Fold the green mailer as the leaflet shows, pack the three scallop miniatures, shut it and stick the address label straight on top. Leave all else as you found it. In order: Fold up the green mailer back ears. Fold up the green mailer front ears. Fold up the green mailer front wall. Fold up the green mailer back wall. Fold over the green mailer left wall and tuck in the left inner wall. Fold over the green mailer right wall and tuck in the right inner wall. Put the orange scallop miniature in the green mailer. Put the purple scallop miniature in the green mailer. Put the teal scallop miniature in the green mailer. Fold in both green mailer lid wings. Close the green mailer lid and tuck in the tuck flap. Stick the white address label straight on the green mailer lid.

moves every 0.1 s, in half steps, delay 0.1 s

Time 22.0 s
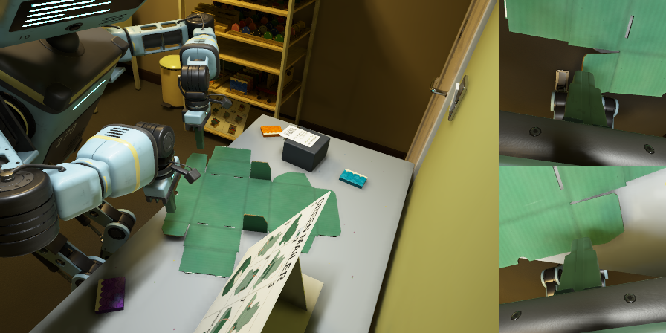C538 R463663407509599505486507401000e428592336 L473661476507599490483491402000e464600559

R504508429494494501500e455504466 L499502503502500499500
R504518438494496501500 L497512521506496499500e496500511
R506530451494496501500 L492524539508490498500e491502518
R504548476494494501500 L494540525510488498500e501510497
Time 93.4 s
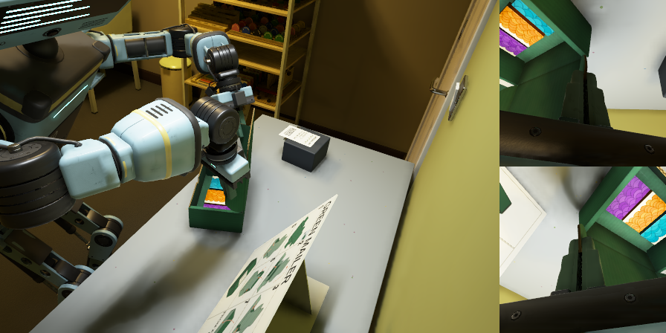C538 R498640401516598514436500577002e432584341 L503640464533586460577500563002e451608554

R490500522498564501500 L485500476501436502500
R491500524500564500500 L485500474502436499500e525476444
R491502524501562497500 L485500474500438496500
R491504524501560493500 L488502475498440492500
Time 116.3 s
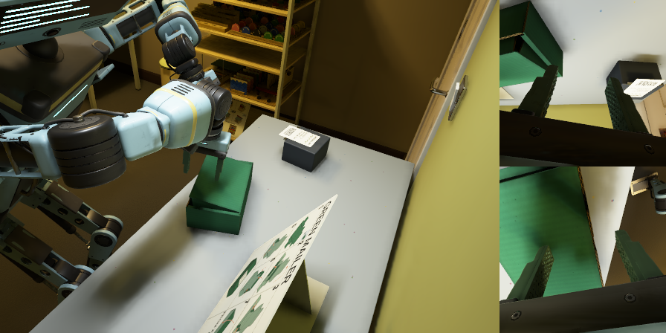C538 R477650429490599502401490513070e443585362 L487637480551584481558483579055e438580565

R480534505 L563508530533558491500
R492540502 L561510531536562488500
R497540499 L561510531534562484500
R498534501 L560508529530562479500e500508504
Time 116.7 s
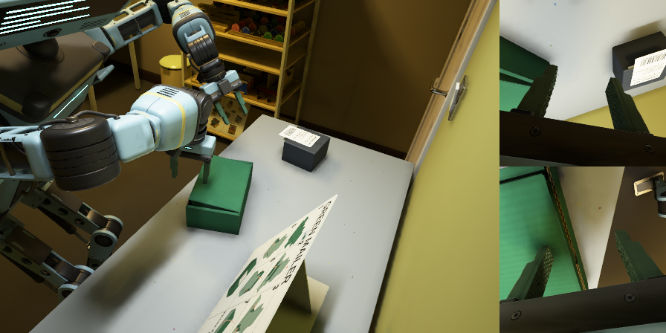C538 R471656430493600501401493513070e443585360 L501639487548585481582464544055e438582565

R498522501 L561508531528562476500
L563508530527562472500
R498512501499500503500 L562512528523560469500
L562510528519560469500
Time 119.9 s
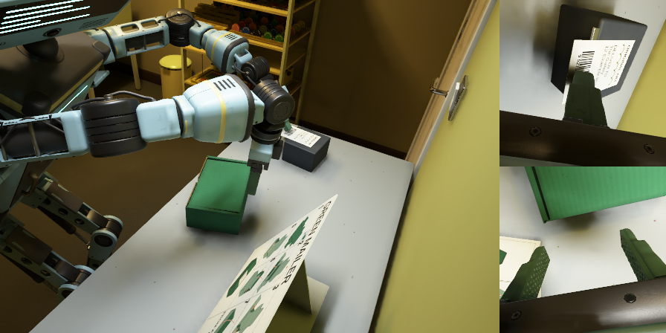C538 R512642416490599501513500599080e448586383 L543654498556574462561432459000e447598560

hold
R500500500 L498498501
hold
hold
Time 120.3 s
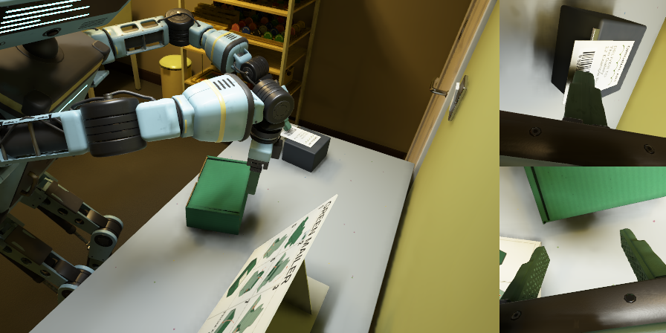C538 R512642417490599501513500599080e448586383 L542653499557573462561432459000e446598560

hold
hold
L491488509
L483478515500500500540
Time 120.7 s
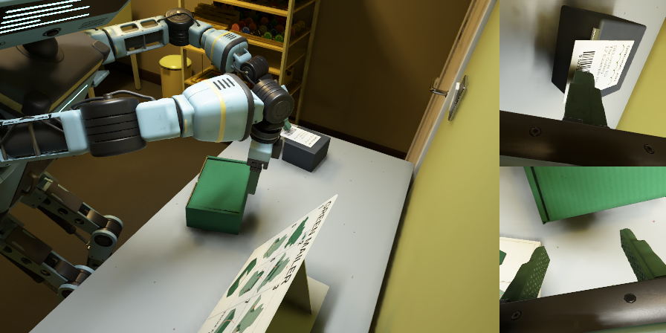C538 R512642417490599501513500599080e448586383 L542653499557573462561432459000e446598560

L484478512500500500540
L489488505500500500540
R500500500 L496494502500500500530
hold
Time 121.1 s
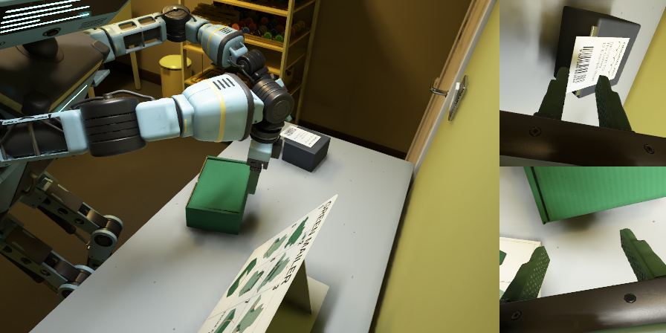C538 R512642417490599501513500599080e448586383 L539649501557573462561432459038e443596564

hold
L502502499
L508512494
L515520489
L516524488
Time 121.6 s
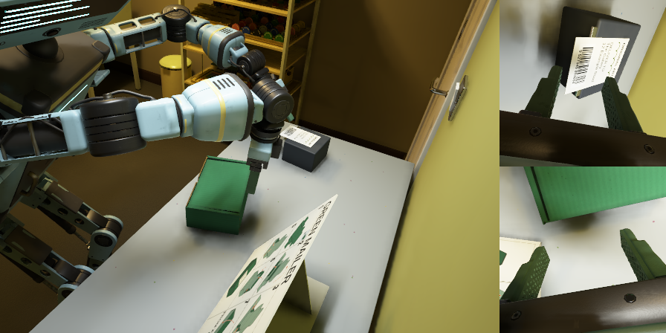C538 R512642417490599501513500599080e448586382 L540650501557573462561432459046e444597563

L515522491
L510514493
hold
hold
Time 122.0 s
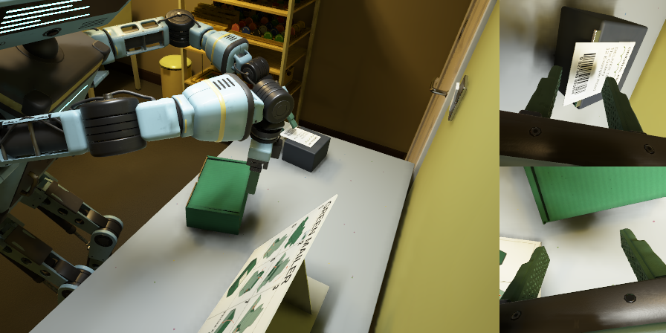C538 R512642417490599501513500599080e448586382 L543654499557573462561432459046e447599560

L500500500500500500460
L501500502500500500460
L500500500500500500460
L500500500500500500472
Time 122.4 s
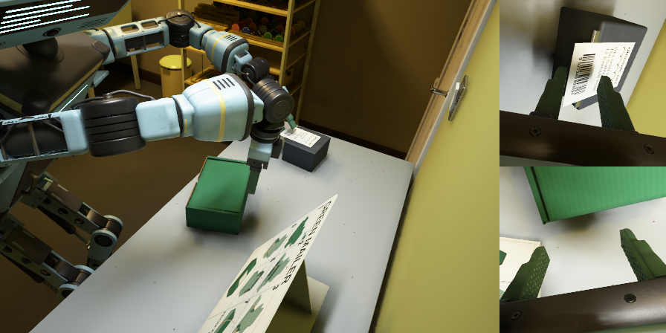C538 R512642417490599501513500599080e448586383 L543654499557573462561432459028e447599560

hold
hold
hold
hold
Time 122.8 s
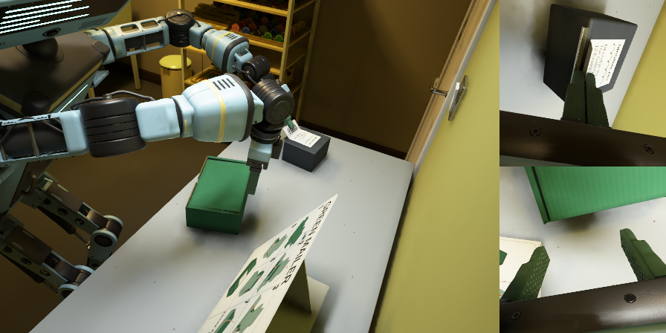C538 R512642417490599501513500599080e448586382 L544652498559571461559430461000e447599560

hold
L495506504
L498490501
L498470501
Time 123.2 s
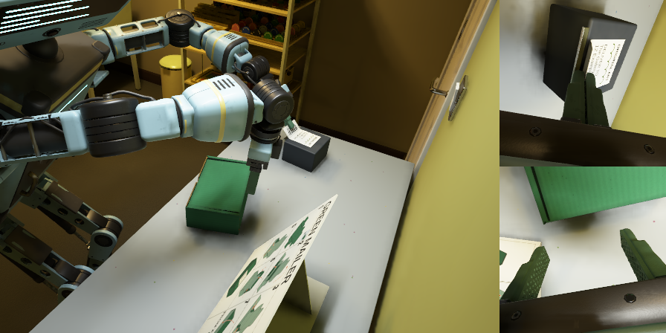C538 R512642417490599501513500599080e448586382 L544652498559571461559430461000e447599560

Re499500498 L498450501e499472494
L500436500
L502426499
L502422499501500502500
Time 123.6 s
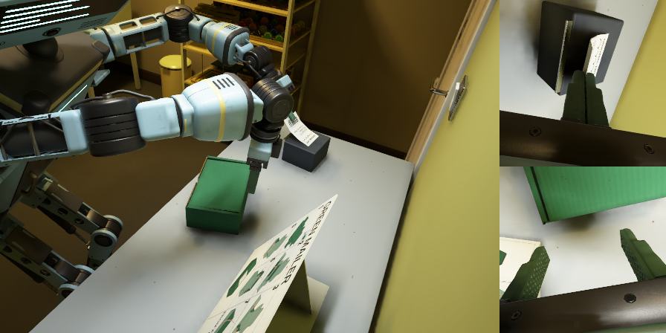C538 R512641417490599501513500599080e448586382 L544642498557573462561432459000e447594559

L497426493
L472454458500498500500
L445486424500494500500e492460493
L430500407500488500500e494452483
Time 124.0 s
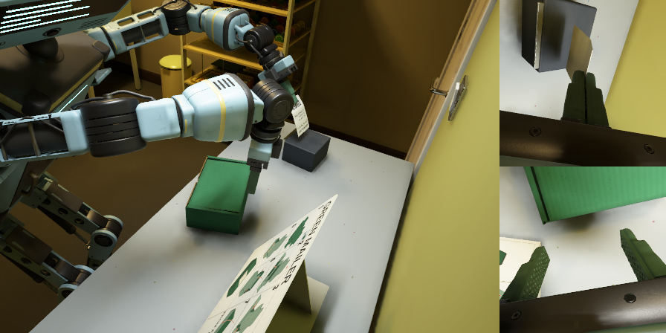C538 R512642417490599501513500599080e448586382 L542628495557573463561432460000e446588558

L429500405500482500500
L430502407500480500500
L430502407500478500500
L430502407498478501500e513460434
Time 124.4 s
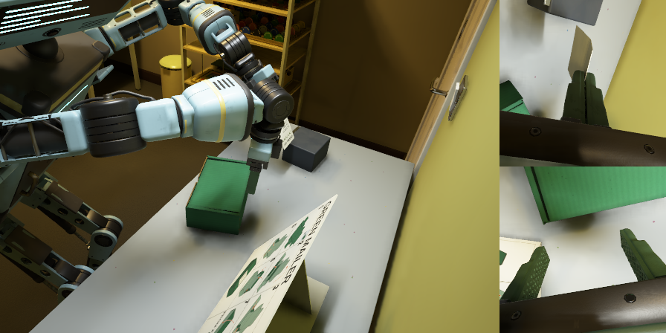C538 R512642417490599501513500599080e448586382 L526628474561573470565432466000e446578552

L432502406498478501500
L432502406500478500500
L430500407500478500500e524496414
L430500407498480501500e519498409
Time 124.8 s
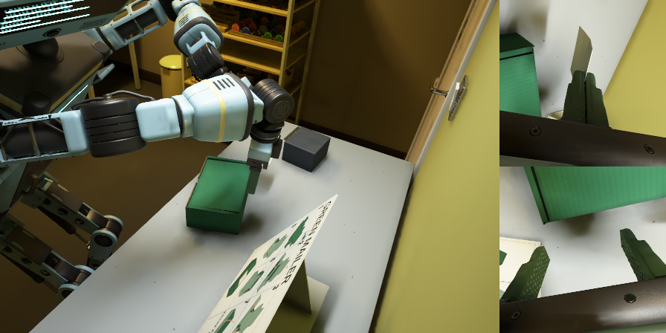C538 R512642417490599501513500599080e448586382 L511629454565573480570432478000e449570535

L433502408498480501500
L432500406500486500500
L435502413500492500500
L460502448500496500500
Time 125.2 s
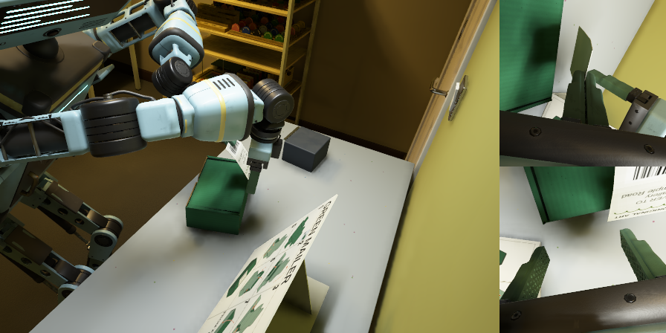C538 R512642417490599501513500599080e448586383 L496629433567573489572432488000e452569514

L486502484
L500500500
hold
hold
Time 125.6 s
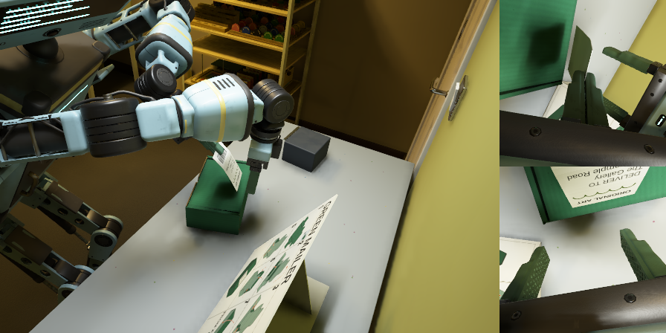C538 R512642417490599501513500599080e448586382 L491629427567573490572432489000e452569507

hold
L502500499
hold
L501502497
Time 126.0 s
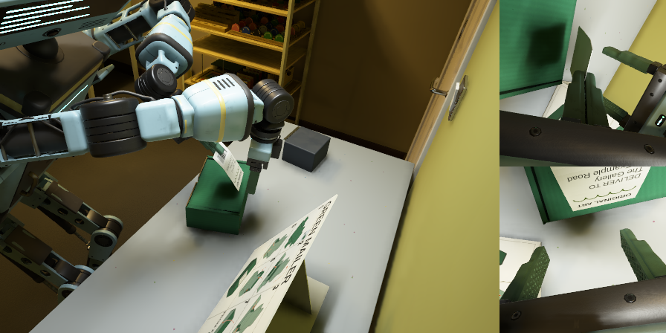C538 R512642417490599501513500599080e448586382 L491629427567573490572432489000e452569507

hold
hold
hold
L500526500
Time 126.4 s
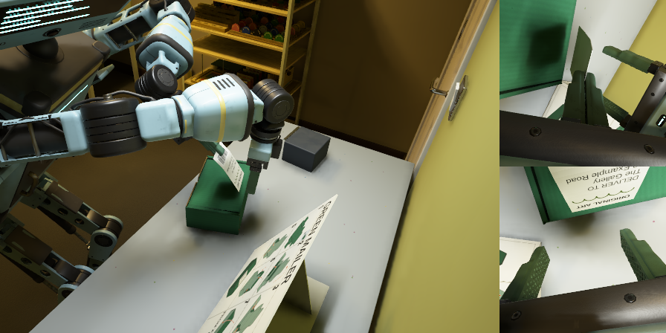C538 R512642417490599501513500599080e448586382 L491630426567573490572432489000e452569506

L500552500
L487554501e507518488
R497502504500500500460 L475542503e502506490
R479514525500502500460 L469538505
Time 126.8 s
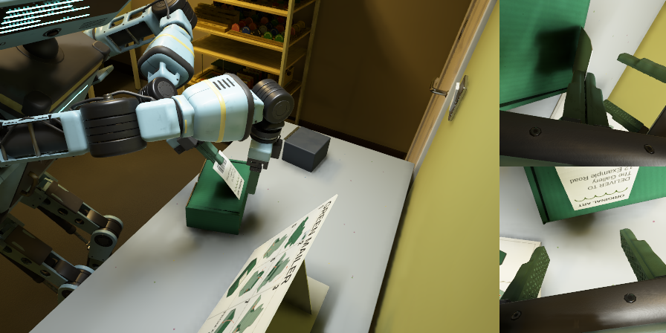C538 R512642417490599501513500599080e448586382 L490638426567573490573432489000e453572505

R459530545500502500460 L469542505
R457544545500502500471 L476542505
R464552528 L484540503
R478552515 L490534502
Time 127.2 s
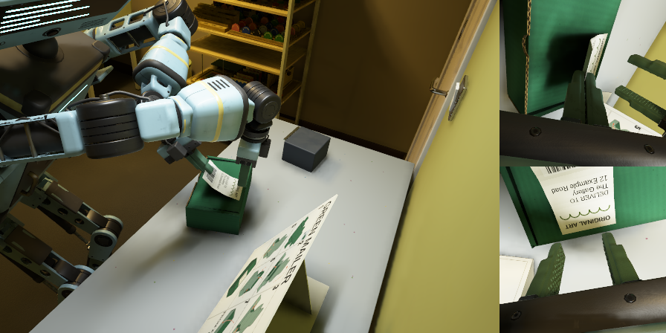C538 R505648424490599501514500599036e447585379 L484646427567573490572432489000e454575503

R489546505 L492526502
R498538501 L496514502
R500528500
R500516500
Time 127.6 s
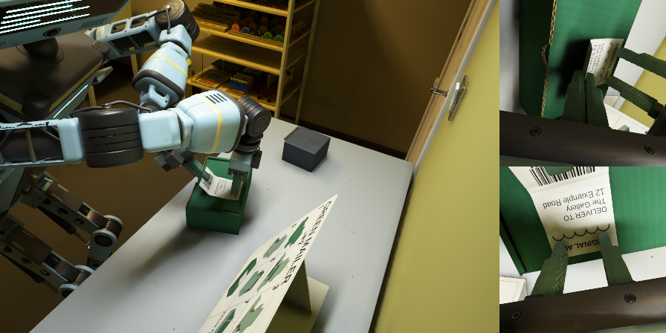C538 R502658426490599502514500599036e448589378 L482652428567573490572432489000e455578502

hold
hold
L499500498500500500516
hold
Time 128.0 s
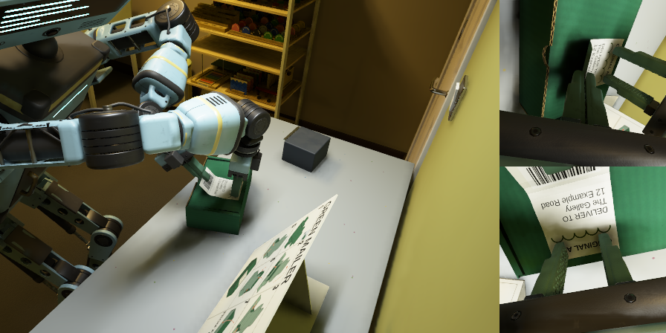C538 R502658426490600501514500599036e448589378 L482652428568573490572432489000e455578502

hold
L502500499
L496502500
L481502502
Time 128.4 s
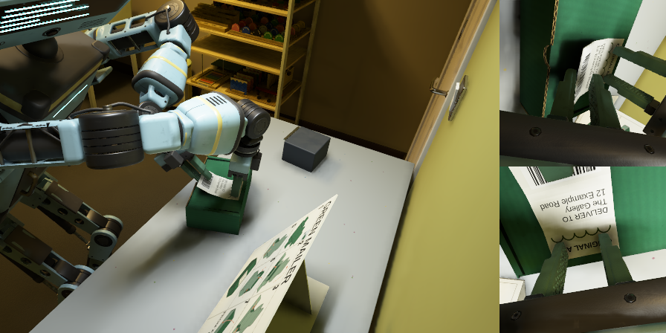C538 R502658426490600501514500599036e448589378 L482652428568573490572432489016e455578502

L464500508
L448492516e490478498
R497502499e500496500 L443478533503502507500
R497488499e496484502 L447462560506506517500
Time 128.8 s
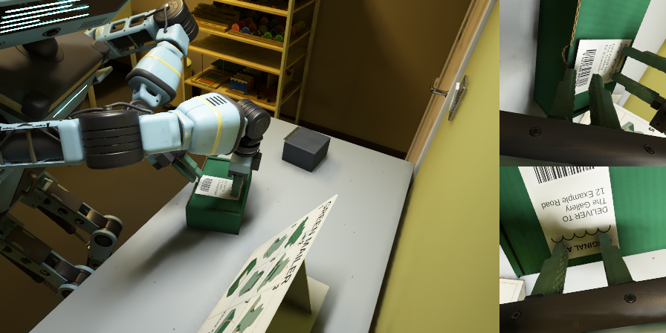C538 R502658426490600501514500599036e448589378 L475652430568573490572432489016e455576502

R478482504e491476486 L465456589507508523540
R440488513 L486464608508510527540
R434506511 L501472615510512526540
R466522503 L508476616510512526540e478528647
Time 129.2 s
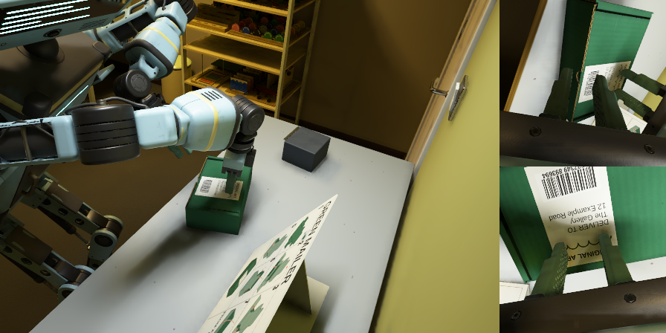C538 R496656427490599502514500599036e446584374 L467644447555583491581444481031e451569522

R493526499 L510476617512510525534e470536638
R501516502 L511480618513510527500e455526621
R501502502 L507484590510508522500
R499486503 L504492542
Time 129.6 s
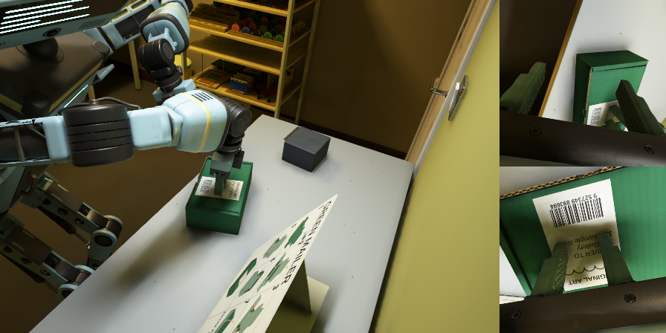C538 R491659427490600501515500599036e446584372 L468638472538592494588462470080e444574552

R478478504
R440486508
R434508509
R463526506 L501500502500500500500
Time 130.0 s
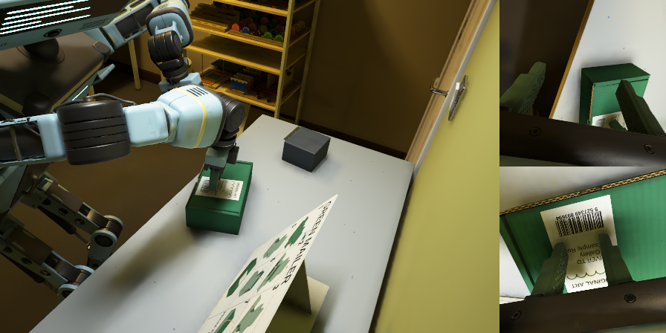C538 R485656428490599502514500599036e444580369 L469637478534594495589467468080e441575557

R492530502
hold
R502502499
R502482499
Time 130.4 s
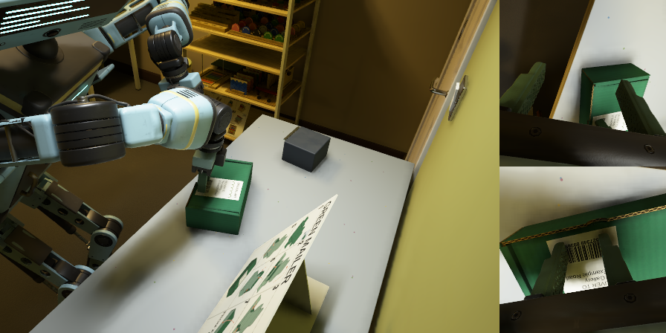C538 R480659429490599501514500599036e444580368 L468637478534594495589467468080e441575557

R512458492500498500540
R528440480500500500540
R540434472500500500540e491478500
R544434471500500500540
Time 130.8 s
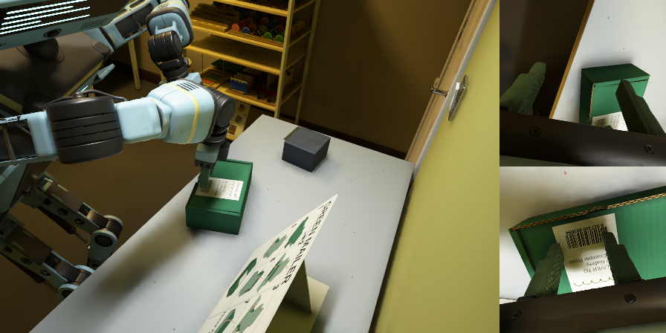C538 R483652427490599501514500599053e443578367 L469637478534594495589467468080e441575557

R544436471500500500533
R544436471
R534450478
R515476489
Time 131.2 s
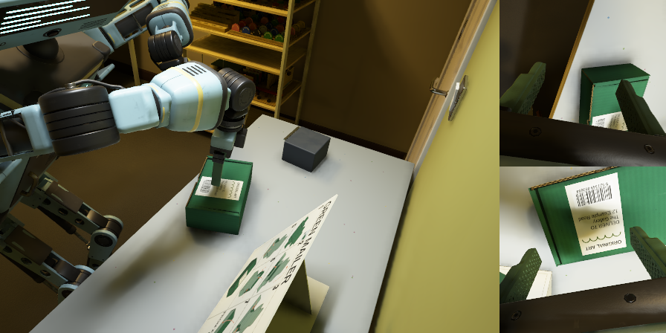C538 R493637421490599501514500599100e441575368 L469637478534594495589467468080e441575557

hold
hold
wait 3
R502502499
hold
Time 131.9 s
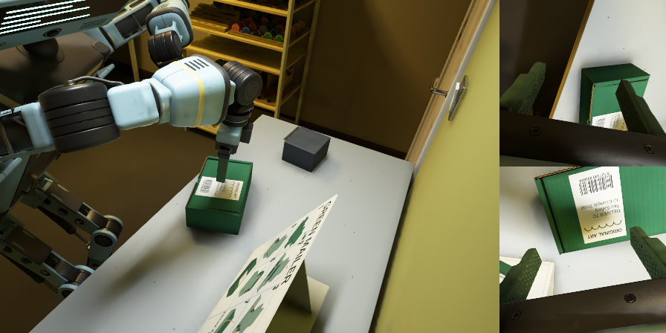C538 R495634419490599501514500599100e441574369 L469637478534594495589467468080e441575557

R502502499
hold
hold
hold
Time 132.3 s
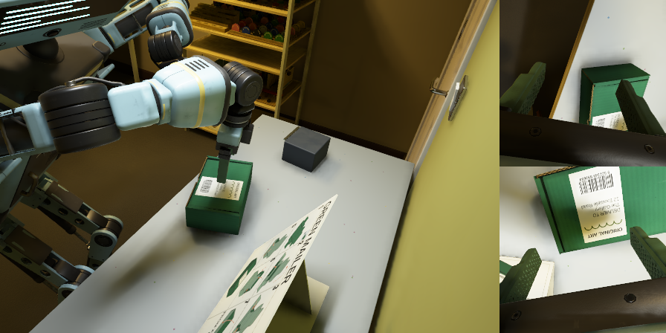C538 R495635419490599501514500599100e441574369 L469637478534594495589467468080e441575557

hold
hold
hold
hold
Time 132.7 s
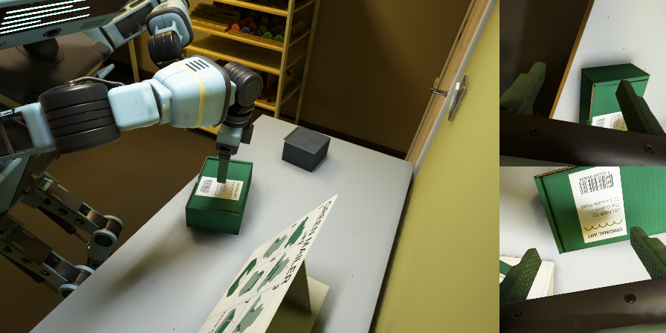C538 R495635419490599501514500599100e441574369 L469637478534594495589467468080e441575557

hold
hold
hold
hold
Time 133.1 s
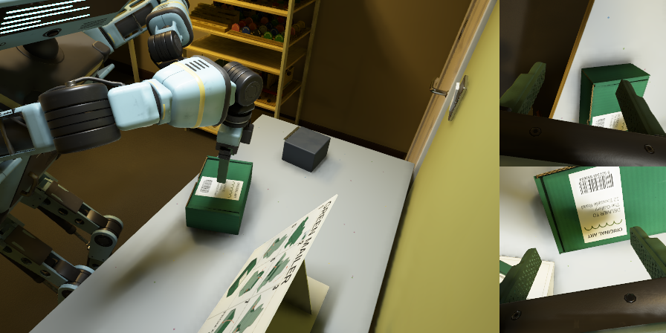C538 R495635419490599501514500599100e441574369 L469637478534594495589467468080e441575557

done
